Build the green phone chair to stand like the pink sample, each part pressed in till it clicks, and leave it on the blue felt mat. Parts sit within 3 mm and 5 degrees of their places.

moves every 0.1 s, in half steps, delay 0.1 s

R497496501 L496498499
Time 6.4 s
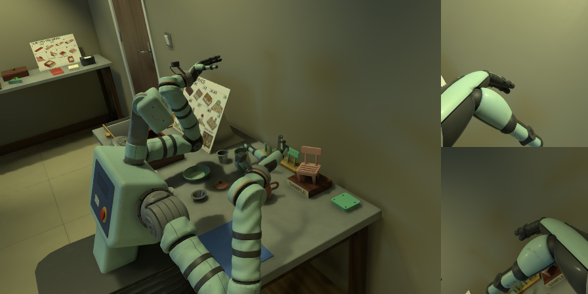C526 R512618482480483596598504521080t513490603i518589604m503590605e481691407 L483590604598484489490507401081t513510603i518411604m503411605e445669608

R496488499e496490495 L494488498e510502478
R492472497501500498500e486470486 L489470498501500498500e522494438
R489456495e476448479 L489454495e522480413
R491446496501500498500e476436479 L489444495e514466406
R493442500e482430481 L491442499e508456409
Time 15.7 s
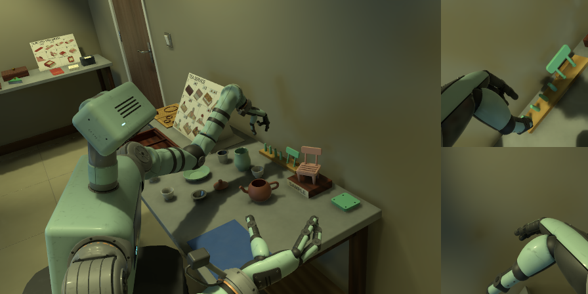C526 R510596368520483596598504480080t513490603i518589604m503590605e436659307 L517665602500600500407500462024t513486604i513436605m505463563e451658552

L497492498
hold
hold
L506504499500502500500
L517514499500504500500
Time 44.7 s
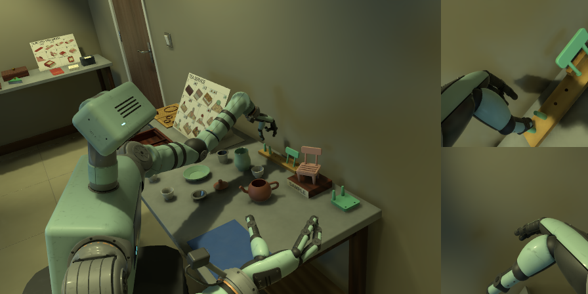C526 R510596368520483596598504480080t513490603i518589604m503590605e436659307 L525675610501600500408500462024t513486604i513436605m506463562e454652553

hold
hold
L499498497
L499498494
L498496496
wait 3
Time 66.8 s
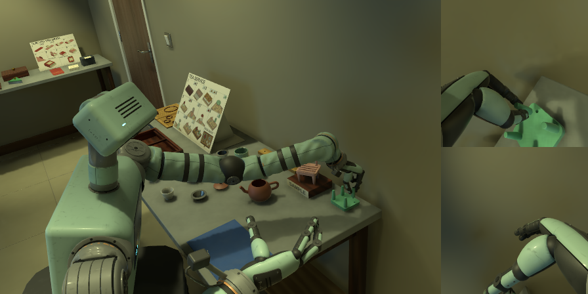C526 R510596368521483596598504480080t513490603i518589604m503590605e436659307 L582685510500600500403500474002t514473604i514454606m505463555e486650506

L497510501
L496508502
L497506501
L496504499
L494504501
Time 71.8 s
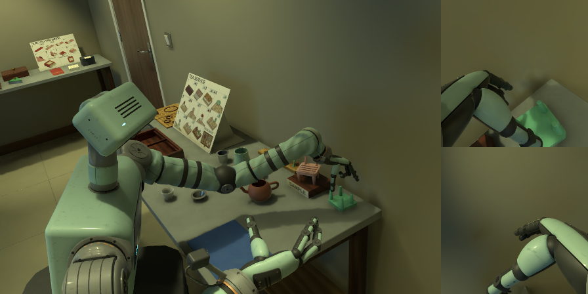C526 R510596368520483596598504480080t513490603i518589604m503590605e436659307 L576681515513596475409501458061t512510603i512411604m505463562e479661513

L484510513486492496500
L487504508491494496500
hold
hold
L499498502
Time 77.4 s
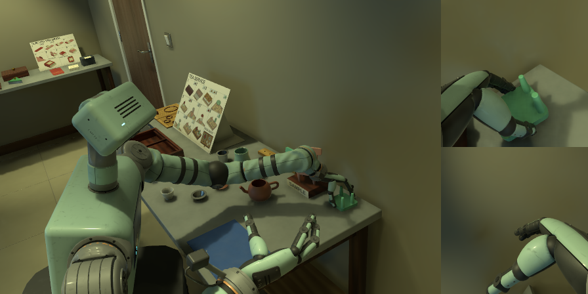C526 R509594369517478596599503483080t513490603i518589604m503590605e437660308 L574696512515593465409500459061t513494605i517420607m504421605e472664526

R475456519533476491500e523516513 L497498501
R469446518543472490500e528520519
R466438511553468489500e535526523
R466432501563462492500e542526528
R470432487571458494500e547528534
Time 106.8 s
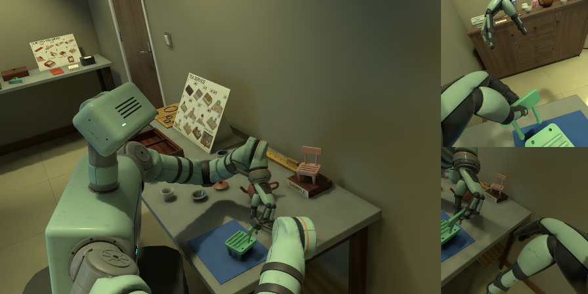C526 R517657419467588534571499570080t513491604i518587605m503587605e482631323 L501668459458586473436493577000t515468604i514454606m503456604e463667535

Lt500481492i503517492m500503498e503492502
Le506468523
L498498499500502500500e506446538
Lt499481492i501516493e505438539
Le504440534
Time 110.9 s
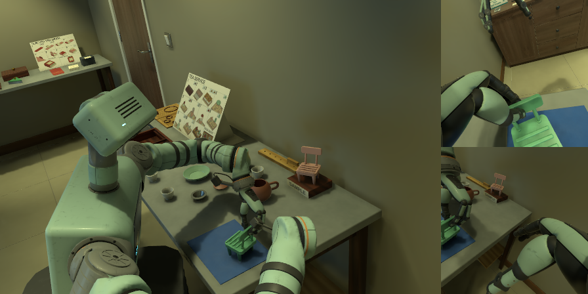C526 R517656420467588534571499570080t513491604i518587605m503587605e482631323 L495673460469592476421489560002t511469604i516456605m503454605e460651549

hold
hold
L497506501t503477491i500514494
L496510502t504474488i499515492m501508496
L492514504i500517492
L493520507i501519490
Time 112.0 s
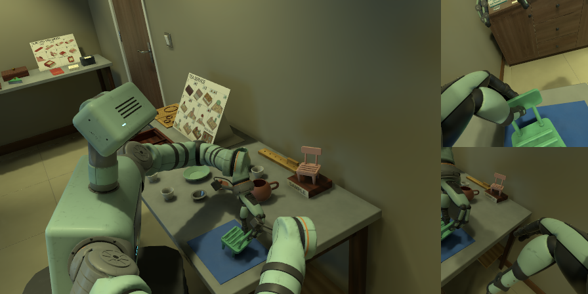C526 R517657420467588534571499570080t513491604i518587605m503587605e482631323 L494677461469592476421489560001t513466603i517453606m505453606e458653549

L499488497
L499486497
L502488497
L501490498
L498494499
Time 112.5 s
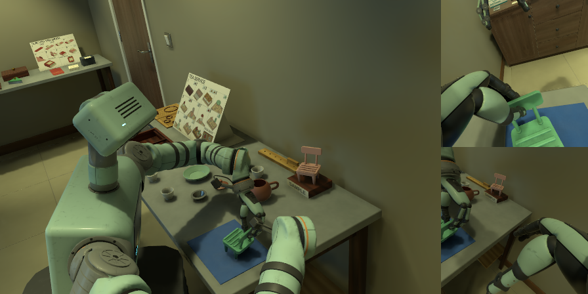C526 R517656420467588534571499570080t513491604i518587605m503587605e482631323 L495675460468592476421488560001t512468604i518455606m505453606e459652549

hold
Lt504474487i499518490m499511494
L497498501498500499500
L496498507495500497500
L493496510492500494500
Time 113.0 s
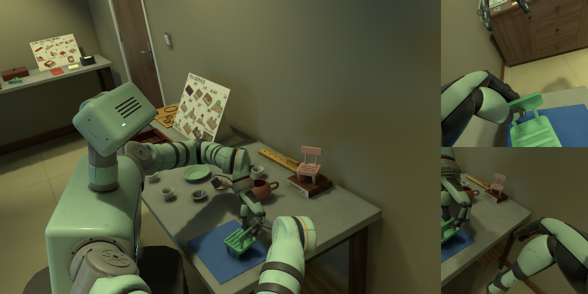C526 R517656420467588534571499570080t513491604i518587605m503587605e482631323 L495675460469592475421489560001t511468604i517455605m503453606e459652549

L491498511488500492500
L491498511488500492500
Le481518504
L496500502498500499500
hold
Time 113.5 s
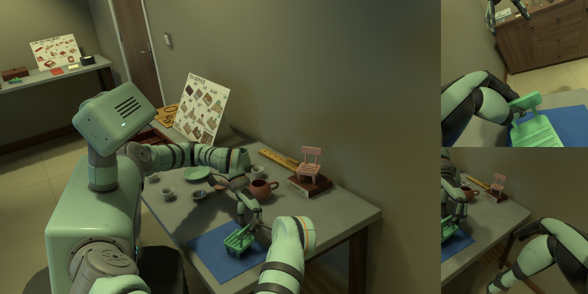C526 R517656420467588534571499570080t513491604i518587605m503587605e482631323 L494674462474591468420499561001t512468604i517454605m502454605e452656552

Lm502510495
L497500501t503480492i500515494m501507497
Lt501493498i500505498m500503499
Lt500501500i500499500m499500500
L498502499t500501500m499499500
Lt500502500i500498500m500498500
Lt500502500i500498500m500498500
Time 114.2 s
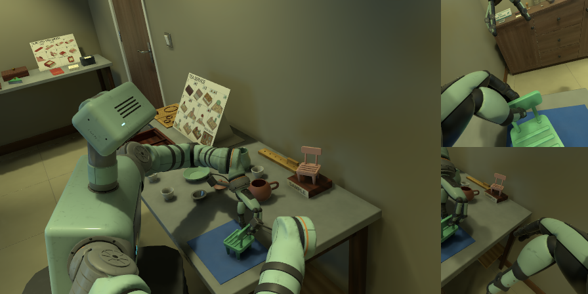C526 R517656419467588534571499570080t513491604i518587605m503587605e482631323 L494675462474591468420499560005t512469604i517453606m502452606e451656552

Lt500506499i500494499m500493499
Lt500511500i500489500m500489499
Lt501515500i500485500m501485499
Lt501518501i501482500m501483500
Lt501518500i501482500m501483500
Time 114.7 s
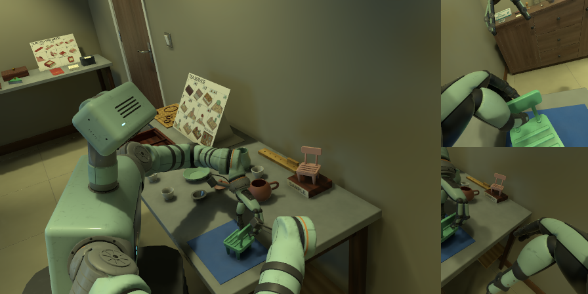C526 R517656420467588534571499570080t513491604i518587605m503587605e482631323 L494675462474591468420499560025t512479604i517442605m502441605e451656552

hold
Lt500507500
hold
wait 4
L497496501
L497494501
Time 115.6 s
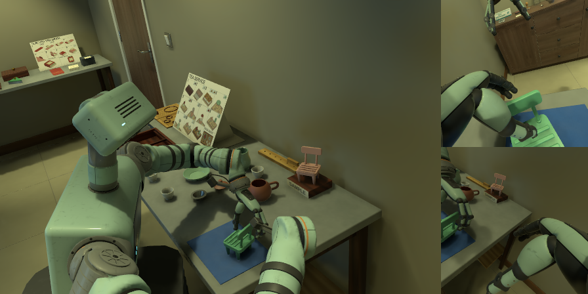C526 R517656420467588534571499570080t513491604i518587605m503587605e482631323 L494675462474591468420499561060t512497605i518424605m503425605e451656552

L498488499
L501474496
L504460493
L508450491
L511444495
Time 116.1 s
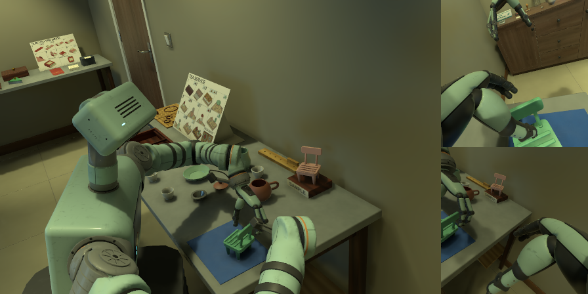C526 R517656420467588534571499570080t513491604i518587605m503587605e482631323 L494670461474591468420499561060t512497605i518424605m503425605e454653552

L510450521
L514460550
L520462575e465476532
L522460587e460476531
L519462580
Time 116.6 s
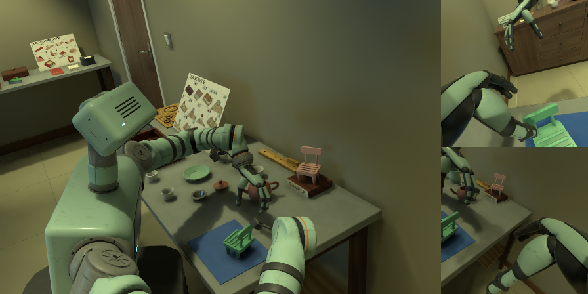C526 R517656419467588534571499570080t513491604i518587605m503587605e482631323 L499658471474591468420499560060t512497605i518424605m503425605e453643557

L516468563
L512476547
L508482532
L502490516
hold
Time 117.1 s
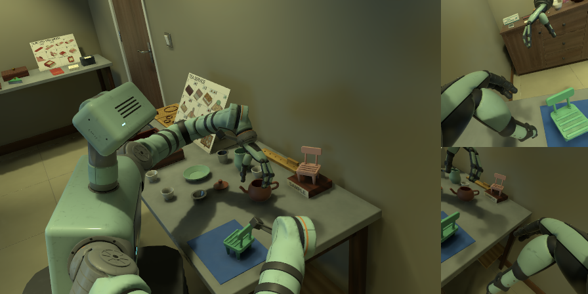C526 R517656420467588534571499570080t513491604i518587605m503587605e482631323 L503650487474591467420499561060t512497605i518424605m503425605e445637562

hold
L498498499
hold
hold
hold
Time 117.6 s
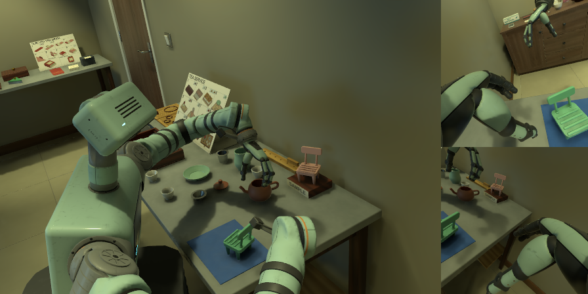C526 R517656420467588534571499570080t513491604i518587605m503587605e482631323 L503650487474591468420499560060t512497605i518424605m503425605e445637562

hold
hold
hold
hold
hold
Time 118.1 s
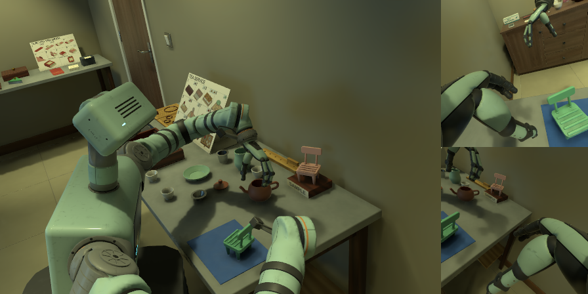C526 R517656420467588534571499570080t513491604i518587605m503587605e482631323 L503650487474591468420499560060t512497605i518424605m503425605e445637562

done
